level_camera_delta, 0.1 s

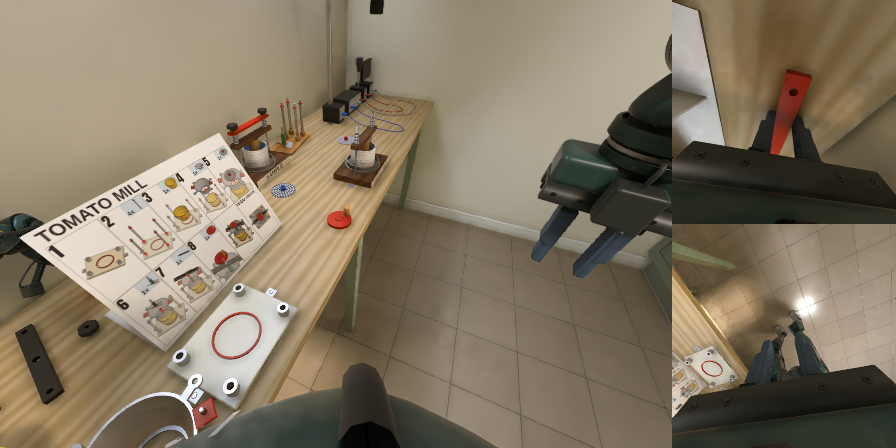R 259 230 198, 0 100 0, 82 0 -57, 31. L -563 533 412, 12 94 32, -93 0 36, 24. Base. Head 5 42. Camera 548, 0 67 74, 100 0 0

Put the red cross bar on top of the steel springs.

R500500500 L499492497500500500493 E499500
